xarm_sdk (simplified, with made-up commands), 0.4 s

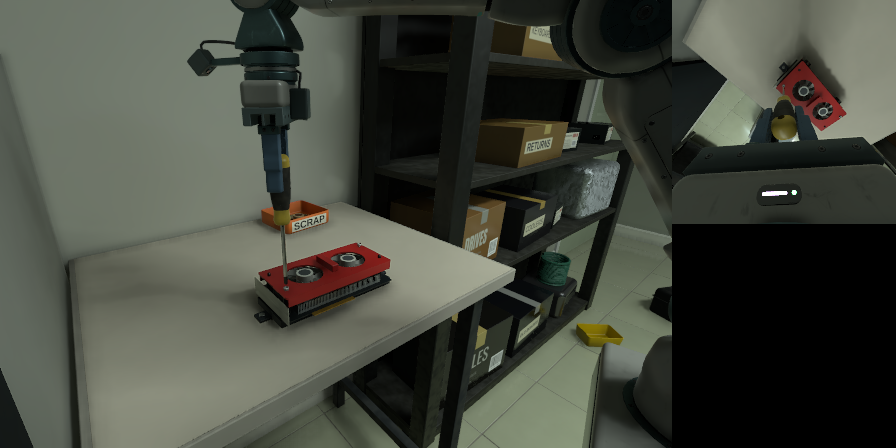R 573 246 223, -1 -1 -100, 58 -82 0, 31. Base. Camera 228 559 332, 58 -74 -35, -78 -62 0
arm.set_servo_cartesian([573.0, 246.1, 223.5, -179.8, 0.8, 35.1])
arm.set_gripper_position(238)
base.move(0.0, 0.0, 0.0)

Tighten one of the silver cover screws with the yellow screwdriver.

arm.set_servo_cartesian([572.8, 246.5, 224.8, -179.2, 0.6, 75.5])
arm.set_gripper_position(1)
base.move(0.1, 0.0, 0.0)
